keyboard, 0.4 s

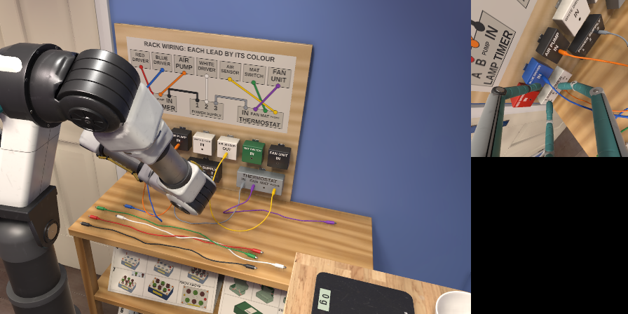R -297 648 1218, 18 64 75, -16 77 -62, 42, tips 0 -27 199, 24 14 200, -24 14 200. Base. Camera 1629, 2 50 87, 100 -4 0

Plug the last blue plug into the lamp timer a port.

> a25 f4 s26 k1 q15 x1
